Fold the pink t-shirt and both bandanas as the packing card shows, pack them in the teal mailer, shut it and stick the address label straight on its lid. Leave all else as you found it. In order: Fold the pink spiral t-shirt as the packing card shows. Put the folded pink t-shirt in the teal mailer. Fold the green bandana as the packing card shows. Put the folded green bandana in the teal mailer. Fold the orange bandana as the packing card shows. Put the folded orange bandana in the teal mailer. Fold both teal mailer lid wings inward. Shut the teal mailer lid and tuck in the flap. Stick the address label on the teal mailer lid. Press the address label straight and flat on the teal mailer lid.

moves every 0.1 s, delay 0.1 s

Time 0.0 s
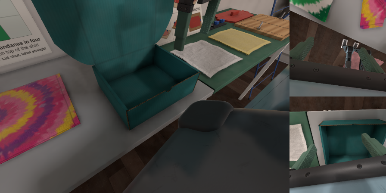C548 R529535326500600500431500427110e603502320 L389544215500600499569500573110e408493141 E453548

hold
E510494
E534480
E568460
E600440
E622427
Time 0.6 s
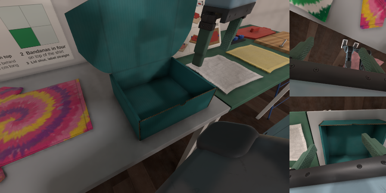C540 R550538315500600500416500445110e621505293 L389547239500600499583500555110e391496163 E466540

E627424
E615432
E587448
E551470
hold
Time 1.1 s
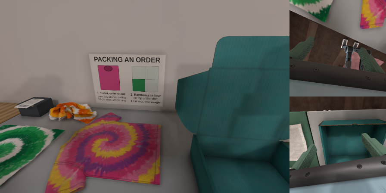C521 R590546274500600500400500497110e638513218 L412555295500600500600500503110e374504229 E498521

hold
hold
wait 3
E496499
E477496
E446492
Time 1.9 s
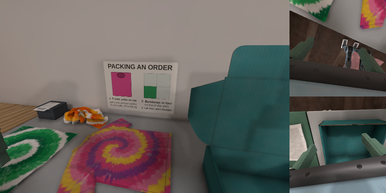C520 R590546272500600500400500499110e637513215 L413556297500600500600500501110e374505231 E499520

E412487
E388484
E380483
E390484
E417488
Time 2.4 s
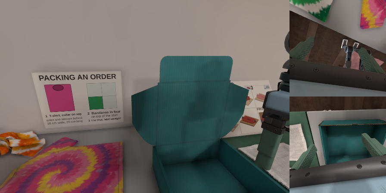C516 R557548309500600500413500452110e626515282 L390557246500600499587500549110e386507170 E471516

hold
hold
hold
hold
hold
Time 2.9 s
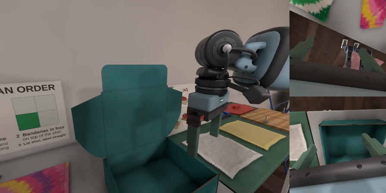C514 R537549320500600500426500433110e610516308 L388558221500600499574500567110e402507146 E458514

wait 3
B501503498
B502508494
B503512491
B504516488
B505520485
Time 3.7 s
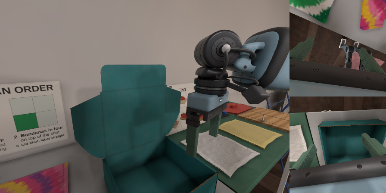C514 R537549320500600500426500433110e610516308 L388558221500600499574500567110e401507146 E458514

B506524482
B507527480
B508530478
B509533477
B510535475
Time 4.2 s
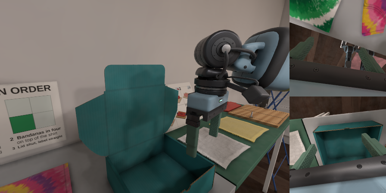C514 R537549320500600500426500433110e609516307 L388558221500600499574500567110e399507146 E458514

B510536473
B510537472
B510537472
B511538472
B511537472
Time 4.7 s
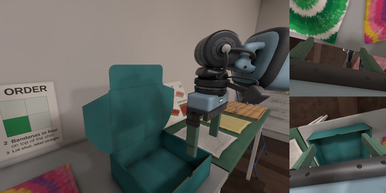C514 R537549320500600500426500433110e609516307 L388558221500600499574500567110e399507146 E458514

B510536473
B509535474
B509533476
B508531478
B508528480
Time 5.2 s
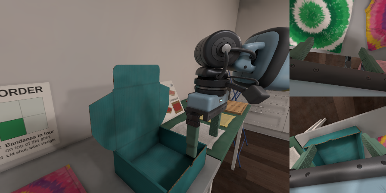C514 R537549320500600501426500433110e609516307 L388558221500600500574500567110e400507146 E458514

B507525481
B506521484
B504517487
B503513491
B502509494
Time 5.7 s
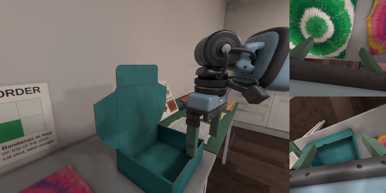C514 R537549320500600500426500433110e610516308 L388558221500600499574500567110e401507146 E458514

B501504497
hold
hold
hold
hold
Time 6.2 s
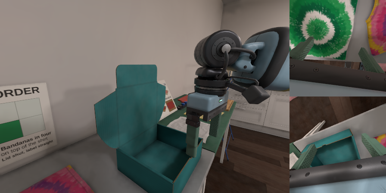C514 R537549320500600500426500433110e610516308 L388558221500600499574500567110e402507146 E458514

hold
hold
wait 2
R501500500500501500500
R502501501499502501500
R503501502499504502500
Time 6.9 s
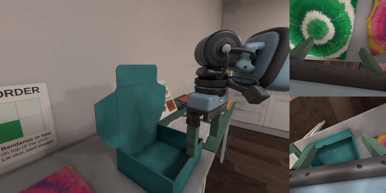C514 R537549320499600500425499434110e610516309 L388558221500600500574500567110e402507146 E458514

R504502503499506502500e506506499
R505502504498507503500e507507498
R505503504498508504500e508511499
R506504505497510504500e508514500
R506506505496511504500e509515500
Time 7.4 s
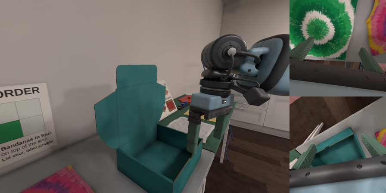C514 R540550322493600497416492446110e614522308 L388558221500600499574500567110e402507146 E458514

R505507505496511505500e509517500
R505507505495512505500e509520501
R504508505494512505500e507522503
R502510505494513505500e506524504
R500511504493513505500e504525505
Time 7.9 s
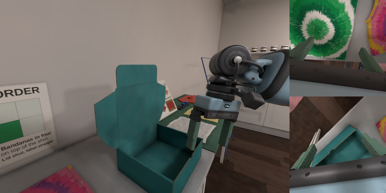C514 R542555325482598489408479468110e619533309 L388558221500600500574500567110e402507146 E458514

R497511504492512505500e503526506
R494512503491512505500e499528509
R491513502490512504500
R488512501490511504500e493526513
R484511500490510503500e489527514
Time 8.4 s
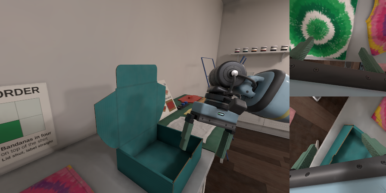C514 R538561327470593478406468494110e618548314 L388558221500600500574500567110e402507146 E458514

R481511499490508502500e485526517
R478511497490507500500e481522517 Le500500500
R474508495491507499500e479519518
R472505493492506498500e474514519
R470504492493505497500e472511519
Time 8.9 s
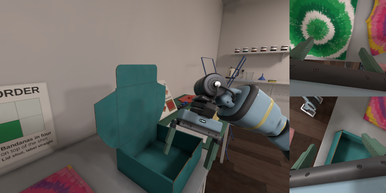C514 R526566325466588466406469512110e607559324 L388558221500600499574500567110e402507146 E458514

R469503490494504496500e471505518
R469502488495504495500e467503518
R469499487497504494500e466498517
R469498486498503492500e465492516
R471497485500503491500e465487514
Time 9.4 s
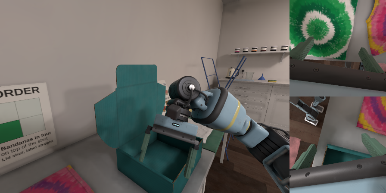C514 R509566318474588462404481521110e588559333 L388558221500600499574500567110e402507146 E458514

R473498484502504491500e467483511
R475497484504504491500e467480509
R477496485505505491500e467478507
R479496486506505490500e469476505
R481496488508506490500e471472502
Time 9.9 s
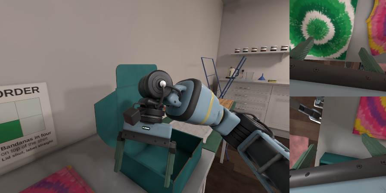C514 R496564310488595470404497529110e570547337 L388557221500600499574500567110e402507145 E458514

R484496489509506491500e473470498
R487497490510507492500e477472497
R489498493510507492500e479472495
R490497495511507493500e480471493
R492497496511508494500e483473492
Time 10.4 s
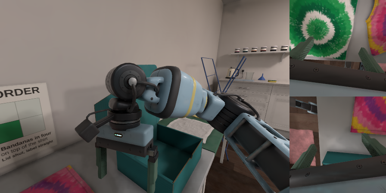C514 R489563305501599489409505542110e557532336 L388558221500600499574500567110e402507146 E458514

R493496497510508495500e486474491
R495497499510507495500e488476491
R496497500510507496500e489479491
R497497501509506497500e491481491
R498497501508506497500e492483491
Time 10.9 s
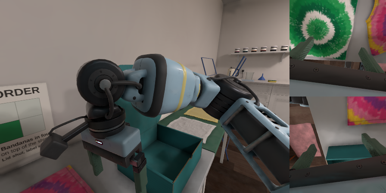C514 R486561305509599507416503555110e551520331 L388558221500600499574500567110e402507146 E458514

R498497501507505498500
R499497501506504499500e496488493
R500498502504503499500
R500499501503502499500
hold
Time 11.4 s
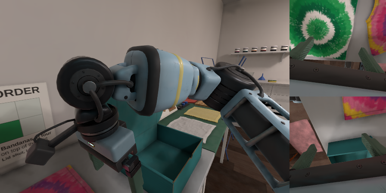C514 R486560306512598516421500561110e548515328 L388558221500600499574500567110e402507146 E458514

hold
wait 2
L500500499500499500500
L499499497501498500500
L499498495502497499500
L499497494502496499500
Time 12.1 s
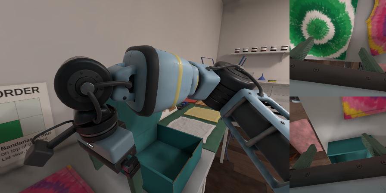C514 R486560305513598516421500561110e548514327 L388558220500600501573500568110e402508144 E458514

L498497492502495498500e503502490
L498496490503495498500e503503488
L498495489504494498500e503505485
L499496488504492497500e503507484
R500500500 L499496487504492496500e503509483
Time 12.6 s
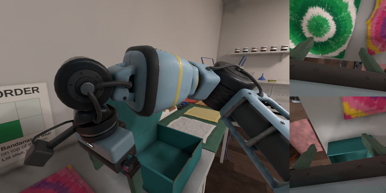C514 R486560306513598516421500561110e548515328 L387556215503600507565493575110e403511137 E458514

L500496487505492496500e503511481
L501497487506491495500e503513480
L502497487506490494500e503516480
L502498487506491493500e502518481
L503498488507491493500e502520481
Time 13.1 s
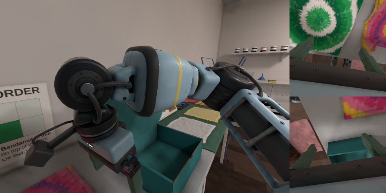C514 R486560306513598516421500561110e548514328 L388554208511598518551479584110e405519126 E458514

L504499489507492492500e501523482
L506500491507493491500e500525484
L507501494508494490500e499526487
L508502496508495490500e498528489
L508503499508497491500e496531492
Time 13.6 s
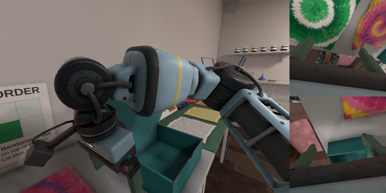C514 R486560306513598516421500561110e548515328 L391554204523591534534460585110e405533118 E458514

L508504502508500492500e495531495
L509506505508503492500e493531500
L510507508508506493500e491531504
L510509512509508495500e489531509
Re501497498 L511509516509511498500e488529513
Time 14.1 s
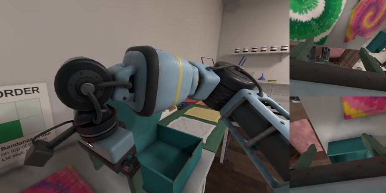C514 R486560306513598516421500561110e548515328 L395557206537581546530443576110e401550118 E458514

L513509520509514499500e486527518
L515507524510516501500e485524523
L517508526509517502500e485521525
L519505527509518503500e485517528
L522503529508519504500e484512533
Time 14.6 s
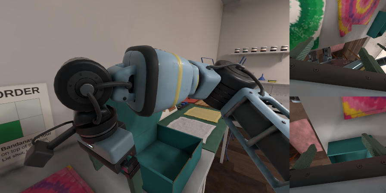C514 R486560305513598516421500561110e549514327 L403561218550573547549432554110e393562131 E458514

L524502529508519506500e485507535
L526500528508519507500e486503537
L528499527507520507500e488498536
L530499526506520509500e489492538
L531498524505520510500e490489538
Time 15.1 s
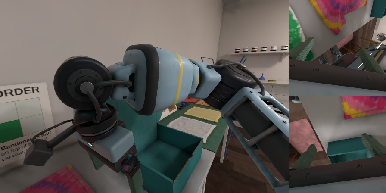C514 R486560306513598517421500561110e549514327 L417562234557574537572434522110e385563151 E458514

L531499521504520510500e492485537
L529499519504519511500e495480536
L528500516504518512500e497479532
L527501513503518513500e499477531
L525502511501517513500e501474530
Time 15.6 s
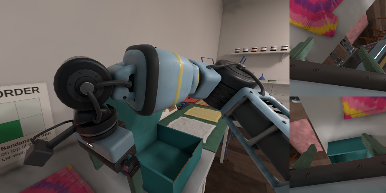C514 R486560305513598516421500561110e548514327 L433561244551583522586451488110e382552170 E458514

L523502510501516513500e503472527
L520503508501515513500e505472525
L517504506500514513500e507471522
L515505505499513512500e508472520
L512505504499512512500e509474518
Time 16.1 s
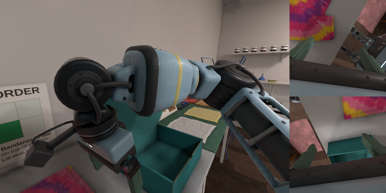C514 R486560306513598516421500561110e548514327 L444564249533594510588472462110e385537184 E458514

L509505503499510512500e510475516
L507504502499509511500e510476513
L506504501499508510500e511478512
L504504501499507510500e511479510
L502504501499507509500e510482508
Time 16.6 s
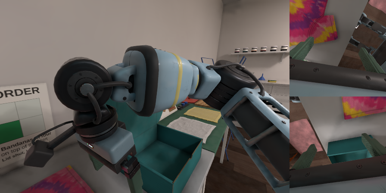C514 R486560306513598516421500561110e548514327 L448566250514599503584489447110e391524191 E458514

L501503500499506507500e508486506
L501503500499504506500e507488505
L501501500499503505500
L500501500499502504500e506491503
L499501500500502503500
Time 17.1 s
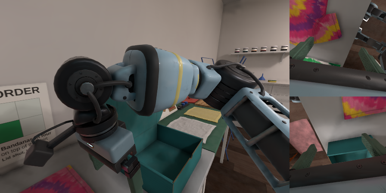C514 R486560305513598516421500561110e548514327 L449567250502600500580498440110e395518194 E458514

L500501500500501502500
hold
hold
hold
E508506
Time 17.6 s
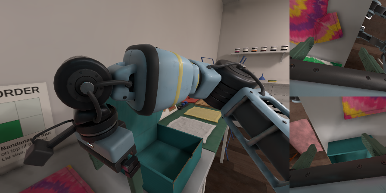C514 R486560305513598516421500561110e549513327 L449567250500600500579500439110e396517194 E458514

E532523
E565548
E596571
E616586
E619588
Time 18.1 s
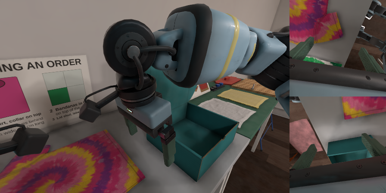C529 R514553306517598511446500584110e580507305 L460561266500600500554500416110e391511232 E478529

E604577
E572553
hold
hold
hold
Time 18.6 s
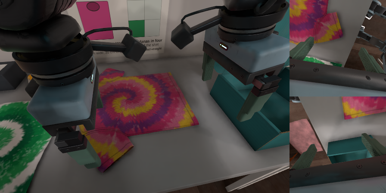C545 R543547298520598504481500598110e604501272 L478555281500600500518500402110e401504275 E500545

hold
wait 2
R500501501500500500491 L500501500500500500491
R499505502 L499504500
R499511504500500500485 L499509500500500500488e498508504
R499517506 L498513500
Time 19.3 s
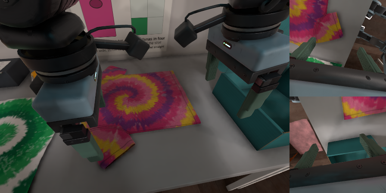C545 R543548298520598504482500598094e604502272 L478556281500600500518500402095e401506276 E500545

R498521508500500500491 L498516500500500500491
R497523509 L498518500
R497524509500500500491 L498520500500500500491
R498526510 L497521500
R498528511500500500490 L497522500500500500491
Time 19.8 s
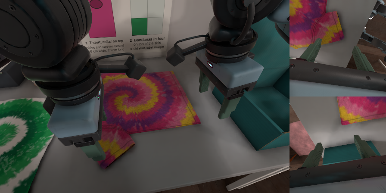C545 R542560303521598504482500598073e603508277 L477565281500600500518500402073e400512278 E500545

R497528511 L497522500
R497528510500500500491e496510507 L497522500500500500490
R497527510 L497521500
R497525510500500500491 L497520500500500500491e498506501
R498522509 L498518500e498505501
